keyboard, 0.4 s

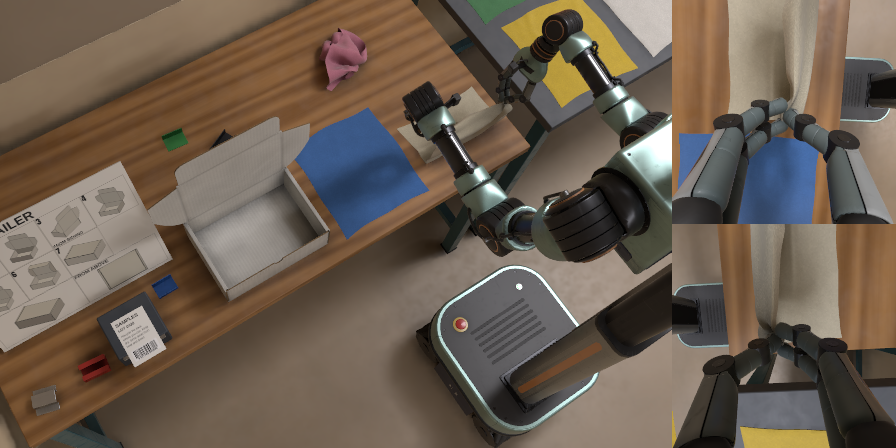R 518 1556 983, -32 93 -20, -54 0 84, 0, tips 0 -11 144, 12 -1 146, -12 -1 145. L 341 1557 869, 32 93 20, 54 0 -84, 0, tips 0 7 145, 12 -5 146, -12 -2 146. Base. Camera 2476, 6 93 37, 100 -6 0

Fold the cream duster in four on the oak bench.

R> d8 f15 s13 k1 j1 L> d8 f15 s13 i1 l1
